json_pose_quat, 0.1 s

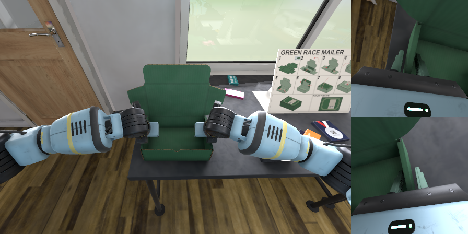R 566 -126 29, 48 -1 -88, -1 -100 1, 30. L 565 116 31, 49 0 -87, 1 -100 0, 30. Base. Head 0 46. Camera 203 0 508, 69 0 -72, 0 -100 0
{"right": {"position": [0.566, -0.126, 0.029], "rotation": [0.004, 0.969, -0.003, 0.246], "gripper": 0.030}, "left": {"position": [0.565, 0.116, 0.031], "rotation": [0.001, 0.968, 0.006, 0.251], "gripper": 0.030}, "base": [0.000, 0.000, 0.000], "head": [0.001, 0.802]}

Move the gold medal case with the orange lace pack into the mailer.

{"right": {"position": [0.555, -0.128, 0.056], "rotation": [0.004, 0.974, -0.003, 0.225], "gripper": 0.033}, "left": {"position": [0.556, 0.117, 0.057], "rotation": [0.001, 0.974, 0.006, 0.226], "gripper": 0.032}, "head": [0.002, 0.801]}
